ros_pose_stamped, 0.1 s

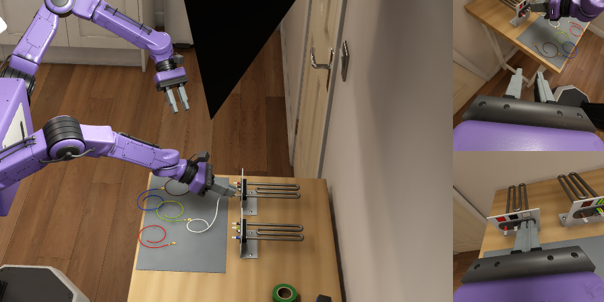R 739 -32 869, 89 0 -45, 0 -100 0, 2. L 571 265 944, 35 -66 -67, -88 -47 0, 28. Camera 728 -1536 2205, 0 78 -62, 100 3 3
right_pose: {position: {x: 0.7387, y: -0.0321, z: 0.8691}, orientation: {x: 0.853, y: -0.001, z: 0.523, w: 0.001}}
right_gripper: {position: 0.0023}
left_pose: {position: {x: 0.5709, y: 0.2650, z: 0.9443}, orientation: {x: 0.783, y: -0.469, z: 0.350, w: 0.209}}
left_gripper: {position: 0.0276}

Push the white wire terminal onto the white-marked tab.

right_pose: {position: {x: 0.7351, y: -0.0329, z: 0.8680}, orientation: {x: 0.855, y: -0.001, z: 0.519, w: 0.002}}
right_gripper: {position: 0.0000}
left_pose: {position: {x: 0.5701, y: 0.2644, z: 0.9451}, orientation: {x: 0.783, y: -0.470, z: 0.351, w: 0.208}}
